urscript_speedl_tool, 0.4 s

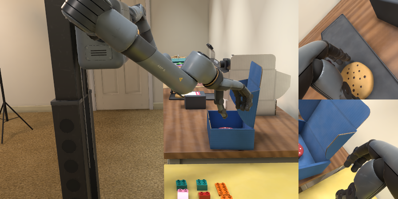R 259 286 950, 24 96 12, 86 -26 44, 49, tips 16 14 123, 26 79 124, 6 80 125, -16 80 121. L 182 428 1858, -1 100 1, -99 -1 16, 96, tips 16 10 123, 28 -99 126, 6 -104 125, -18 -104 121. Base. Camera 1247, -1 25 97, 100 4 0

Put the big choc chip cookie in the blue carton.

speedl(in_tool([0.000, 0.000, 0.000, 0.00, 0.00, 0.00]), a=5) # right
rq_move(125) # right
set_thumb([0.000, 0.000, 0.000]) # right
set_index([0.000, 0.000, 0.000]) # right
set_middle([0.000, 0.000, 0.000]) # right
set_ring([0.000, 0.000, 0.000]) # right
speedl(in_tool([0.001, -0.010, 0.038, 0.00, 0.00, 0.00]), a=5) # left
rq_move(1) # left
set_thumb([0.000, 0.000, 0.000]) # left
set_index([0.000, 0.000, 0.000]) # left
set_middle([0.000, 0.000, 0.000]) # left
set_ring([0.000, 0.000, 0.000]) # left
set_base([0.000, 0.000, 0.000])
